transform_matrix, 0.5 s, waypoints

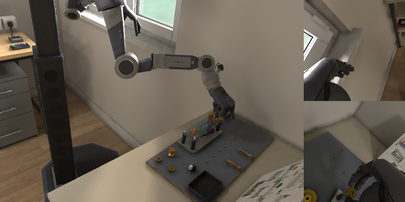R 487 -504 90, 0 1 -100, 44 -90 0, 19, tips 16 30 123, 23 64 125, 6 64 124, -9 40 60, -21 40 54. L 314 177 253, -16 6 -98, -93 34 17, 96, tips 15 12 123, 21 -106 124, 4 -106 125, -13 -107 122, -28 -104 102. Base. Camera -163 -1142 671, 39 76 -53, 91 -41 8
right matrix: 0.898 0.440 0.002 0.487 0.440 -0.898 0.006 -0.504 0.005 -0.005 -1.000 0.090; gripper: 0.019; thumb: 0.016 0.030 0.123; index: 0.023 0.064 0.125; middle: 0.006 0.064 0.124; ring: -0.009 0.040 0.060; little: -0.021 0.040 0.054
left matrix: -0.343 -0.925 -0.164 0.314 -0.939 0.338 0.059 0.177 0.001 0.174 -0.985 0.253; gripper: 0.096; thumb: 0.015 0.012 0.123; index: 0.021 -0.106 0.124; middle: 0.004 -0.106 0.125; ring: -0.013 -0.107 0.122; little: -0.028 -0.104 0.102
base: 0.000 0.000 0.000

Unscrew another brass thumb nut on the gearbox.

right matrix: 0.885 -0.466 0.002 0.488 -0.466 -0.885 -0.005 -0.505 0.004 0.003 -1.000 0.090; gripper: 0.018; thumb: 0.017 0.032 0.123; index: 0.024 0.064 0.125; little: -0.021 0.039 0.053
left matrix: -0.343 -0.925 -0.164 0.314 -0.939 0.338 0.059 0.178 0.001 0.174 -0.985 0.253
